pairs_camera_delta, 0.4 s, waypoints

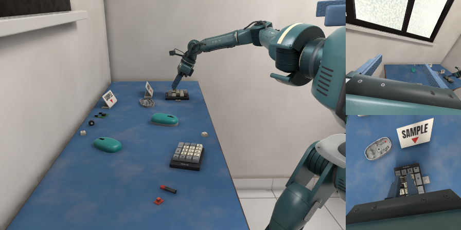R 7 -143 1331, -47 82 33, -1 -38 93, 17. L 197 -129 342, -93 -7 36, 36 -39 85, 110. Base. Camera 444, 0 -92 -38

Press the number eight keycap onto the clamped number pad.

R: position x=+0 y=+5 z=+5 rotation rx=+0.5 ry=+0.4 rz=-0.1 grip=-1 | L: position x=+0 y=+0 z=+0
